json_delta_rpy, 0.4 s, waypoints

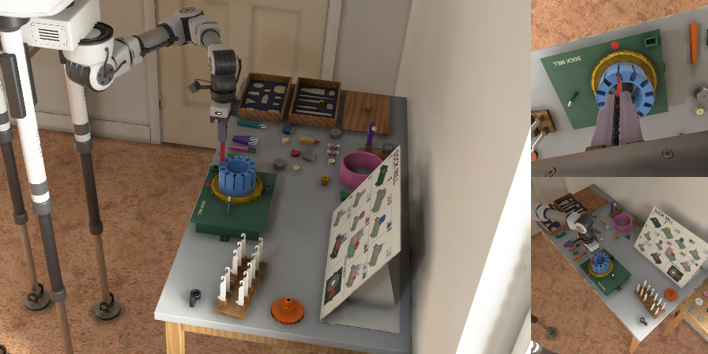R 604 -9 223, 0 0 -100, -1 100 0, 4. Base. Camera 937 -1577 1272, -10 80 -59, 98 17 5

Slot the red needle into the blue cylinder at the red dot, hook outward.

{"arm": {"position": {"x": 0.4, "y": 0.4, "z": -7.3}, "rotation": {"roll": 0.0, "pitch": 0.0, "yaw": 0.5}, "grip": 0.00}, "base": {"forward": -0.1, "left": 0.0, "turn_left": 0.0}}
